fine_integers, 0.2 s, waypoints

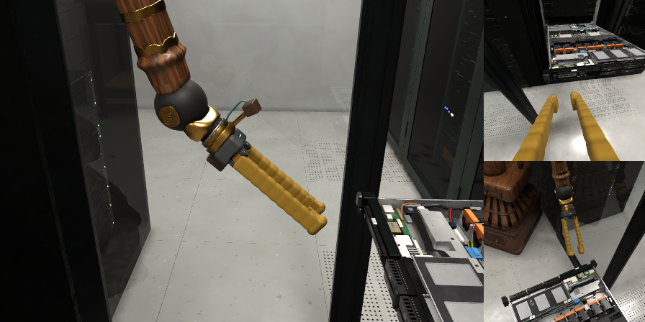R 507 770 738, 62 46 -64, 66 -75 9, 36. Camera 957 196 1190, -68 60 -43, 66 75 -1
50742,76953,73784,-24645,-9934,-12101,3606

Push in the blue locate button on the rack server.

49136,74646,74788,-24750,-9927,-12021,7157
